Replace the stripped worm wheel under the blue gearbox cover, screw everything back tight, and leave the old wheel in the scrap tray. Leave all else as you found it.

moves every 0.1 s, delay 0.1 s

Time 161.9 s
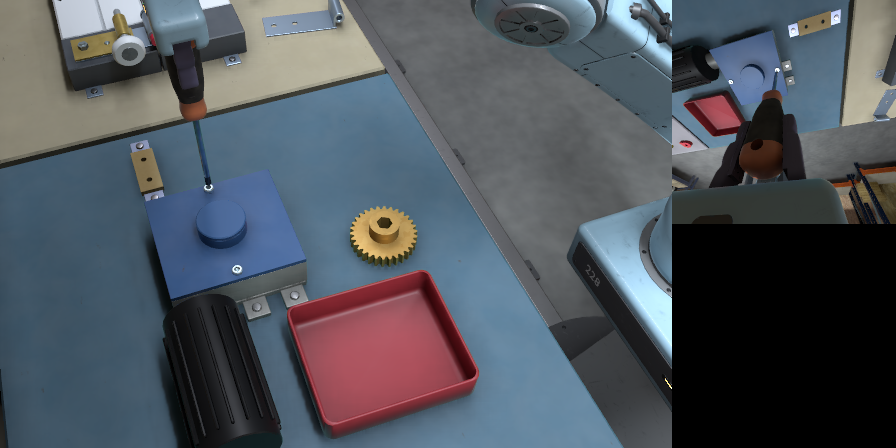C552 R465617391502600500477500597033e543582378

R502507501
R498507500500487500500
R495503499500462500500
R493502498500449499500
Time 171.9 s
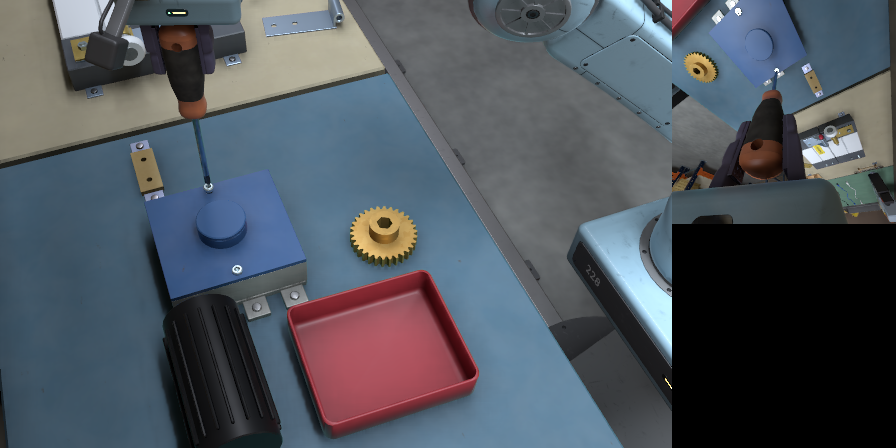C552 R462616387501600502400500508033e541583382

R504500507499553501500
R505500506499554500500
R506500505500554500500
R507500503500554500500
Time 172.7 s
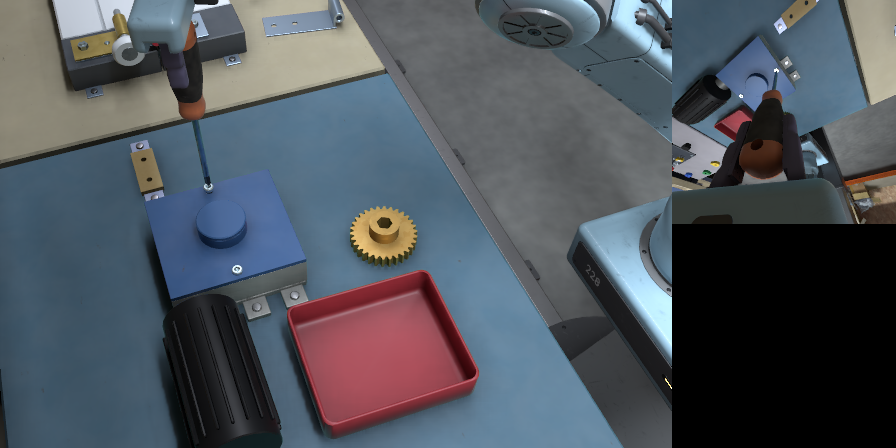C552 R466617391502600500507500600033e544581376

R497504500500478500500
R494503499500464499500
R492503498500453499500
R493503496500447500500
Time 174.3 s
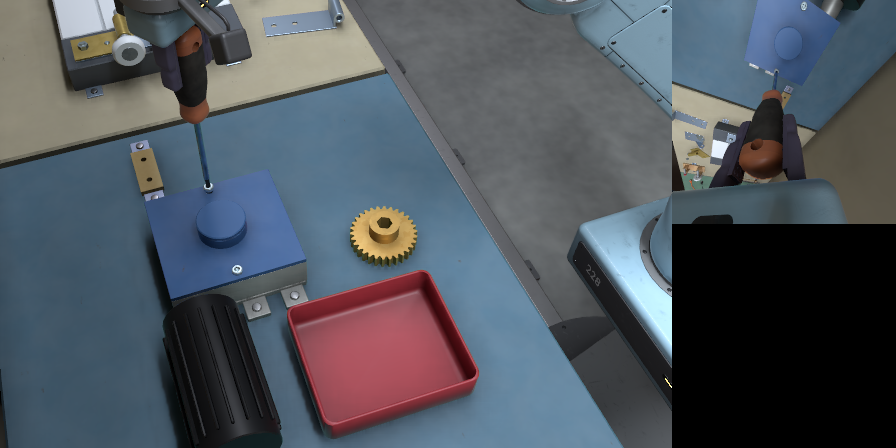C552 R465618383498600500457500410033e547577384

R507503500500445500500
R507503502500446500500
R506503504500445500500
R505503505500446499500
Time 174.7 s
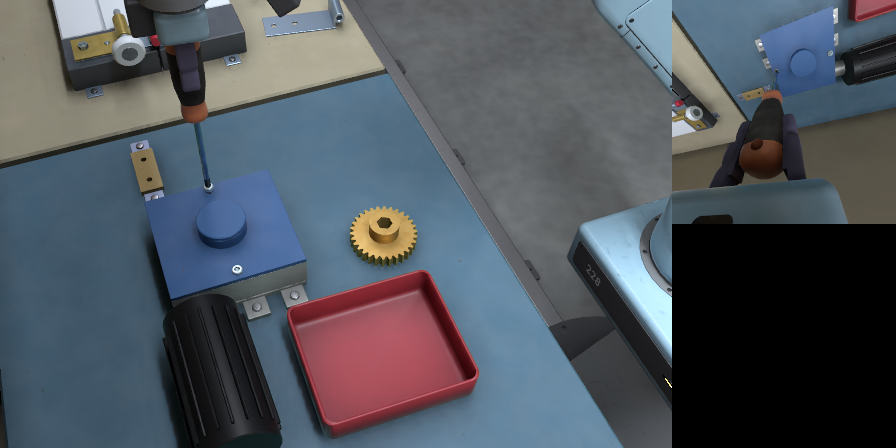C552 R468618383498600499537500407033e551573388

R504503506501447499500
R503503507501449500500e502500515
R502503508500450500500
R501503506500464499500
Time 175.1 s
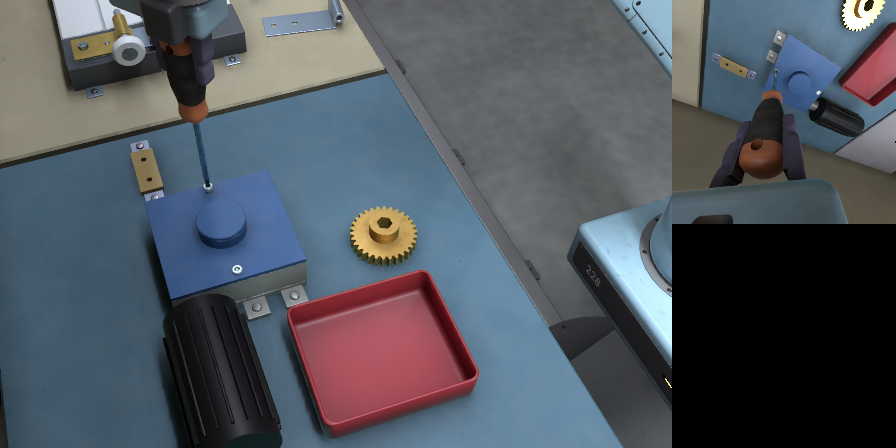C552 R470618385499600499592500460033e552572393

R500503502500484499500
hold
hold
R500499500
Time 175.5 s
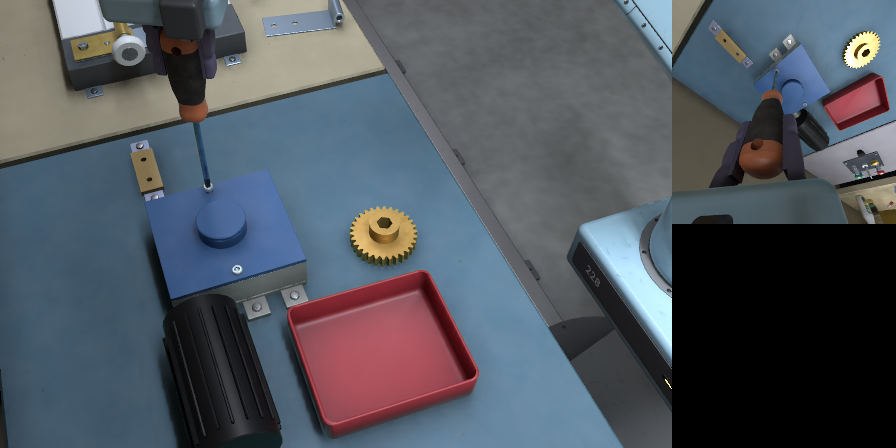C552 R471618387500600498600500491033e552572396

R500495500500503500500
R499494498500520500500
R498496495500539500500
R497500493500549500500
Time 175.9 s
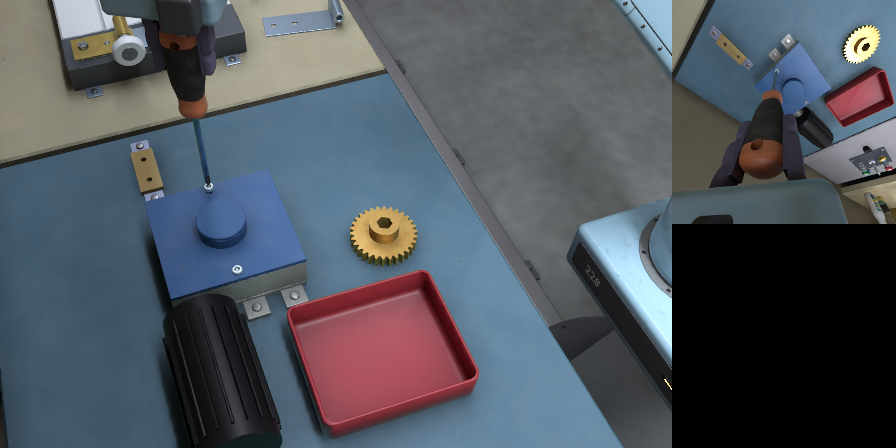C552 R471616387500600498598500478033e552573395

R496500493500551501500
R495499494500551501500
R494499496500551500500
R493500497500551500500
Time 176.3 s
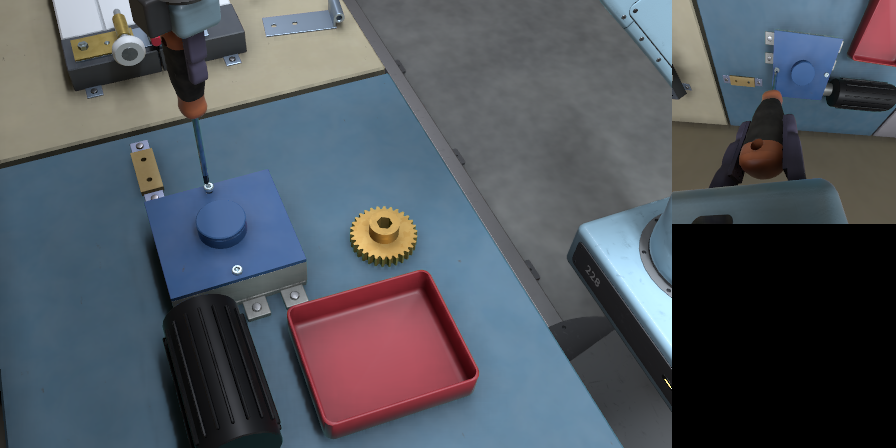C552 R469616384499600499556500417033e551573390

R493500498500553500500
R492500500499554500500
R492500502499556500500
R493500503500557500500
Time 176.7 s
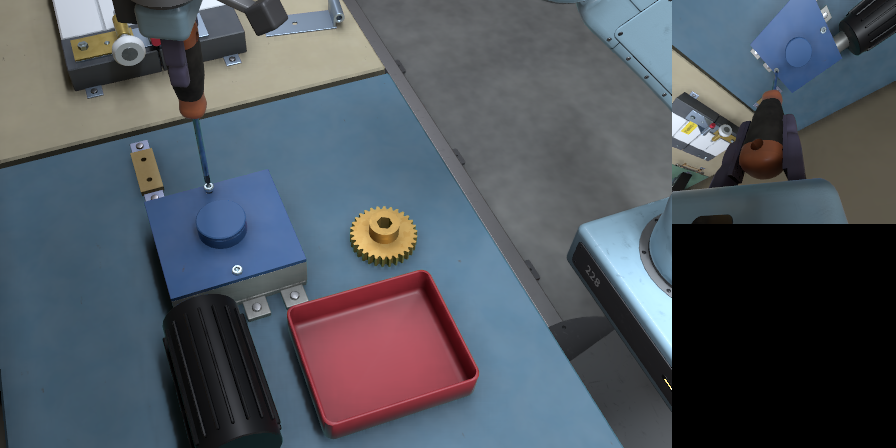C552 R466616383499600500480500402033e547577385

R493500504500557500500
R494500506500556501500
R496500508500557500500
R498499508500557500500
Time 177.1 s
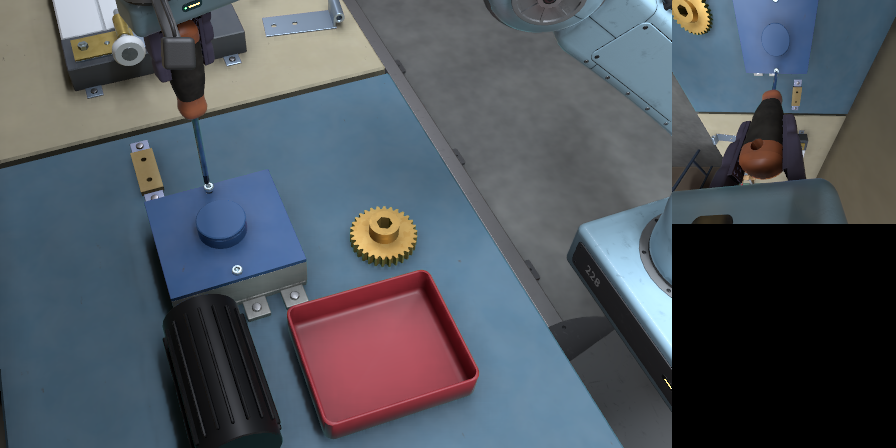C552 R462616385499600501413500451033e543581383

R499500508500556500500
R501500507500554500500
R503500507499554501500
R504500507499554501500
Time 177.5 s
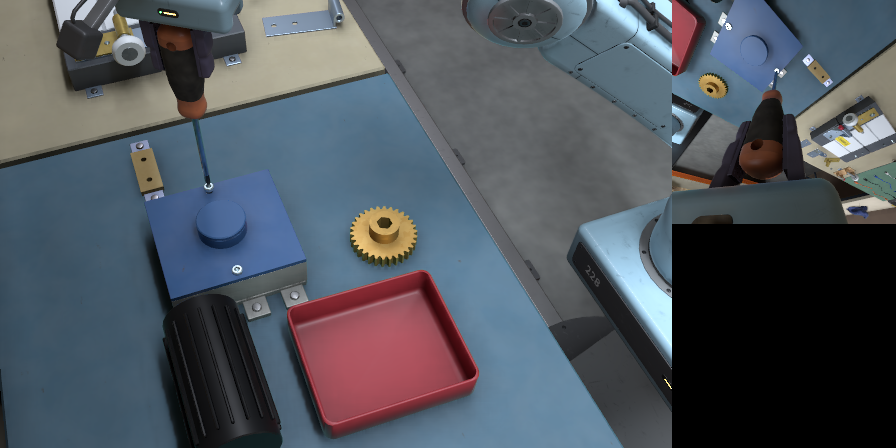C552 R462616388501600502406501534033e541585382

R506499506500554500500
R506500505500553500500
R508500504500554500500
R508499502500552500500
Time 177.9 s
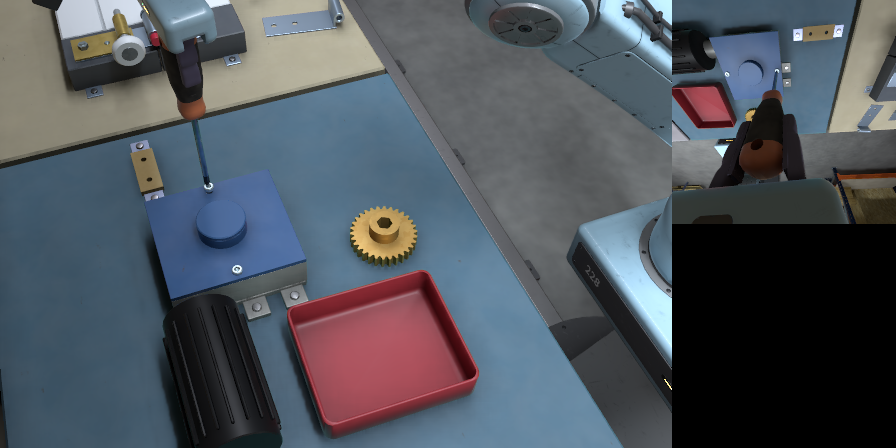C552 R464616391502600500460500592033e542583379

R505500500500535500500
R502500500500514501500
hold
R500499500500500500500
